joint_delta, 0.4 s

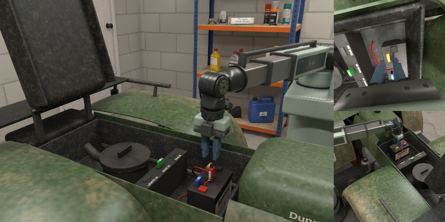R joints -73 91 124 111 0 -91 -18, 269 701 194, 0 0 -100, -100 0 0, 24. Camera -3 1394 625, 49 -79 -37, -86 -52 -2

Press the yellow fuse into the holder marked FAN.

R502471500500500529498500
